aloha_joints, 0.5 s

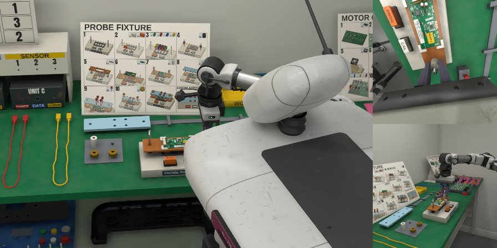R joints 66 104 -81 112 -74 93 -28, 680 -64 82, 0 0 -100, 97 -26 0, 19. Torso joints 505. Camera -642 568 1205, 74 -32 -60, -37 -93 3
[1.157, 1.809, -1.412, 1.956, -1.289, 1.621, -0.487, 0.17, 0.505]

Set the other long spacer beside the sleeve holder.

[1.157, 1.822, -1.396, 1.951, -1.272, 1.632, -0.487, 0.13, 0.505]
